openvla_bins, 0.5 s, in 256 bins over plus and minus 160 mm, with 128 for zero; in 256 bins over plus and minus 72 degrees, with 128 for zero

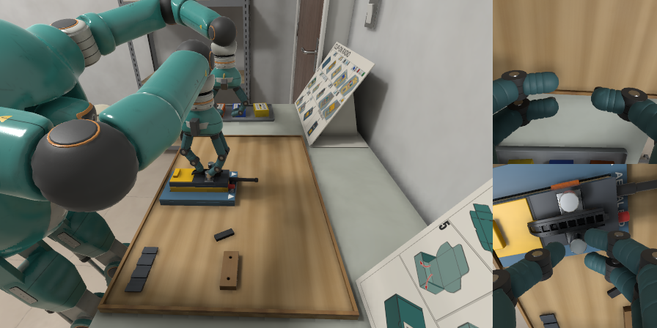R -93 6 617, 2 84 54, 98 8 -16, 16, tips 0 -17 145, 12 16 147, -12 16 147. L -58 -151 825, 2 84 54, -100 -1 4, 25, tips 0 21 129, 12 -20 131, -12 -20 130. Base. Camera 430, -2 -84 -54

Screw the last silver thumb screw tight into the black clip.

129 129 127 126 40 72 34 128 128 128 128 128 128 128 128 128 128 128 128 128 128 128 51 128 128 128 128 128 128 128 128 128 128 128 128
